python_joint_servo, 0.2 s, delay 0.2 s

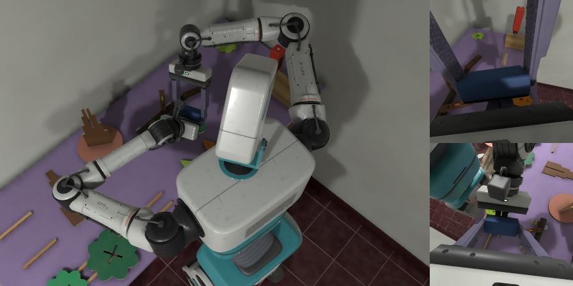R joints 114 31 -105 94 -46 83 123, 390 -70 247, -31 25 -92, 88 44 -18, 89. L joints 76 29 -86 122 -119 51 -141, 386 -104 161, 21 -69 -69, -88 -44 18, 3. Torso joints 384. Base. Camera -269 353 1422, 38 -31 -87, -60 -80 2
right.servo_j([1.992, 0.545, -1.839, 1.648, -0.808, 1.450, 2.151])
right.gripper.move(0.089)
left.servo_j([1.325, 0.508, -1.495, 2.127, -2.080, 0.884, -2.467])
left.gripper.move(0.003)
torso.move(0.384)
base.move(0.000, 0.000, 0.000)

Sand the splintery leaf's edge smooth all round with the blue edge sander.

right.servo_j([1.966, 0.576, -1.851, 1.655, -0.820, 1.439, 2.119])
right.gripper.move(0.079)
left.servo_j([1.342, 0.487, -1.496, 2.106, -2.043, 0.905, -2.479])
left.gripper.move(0.000)
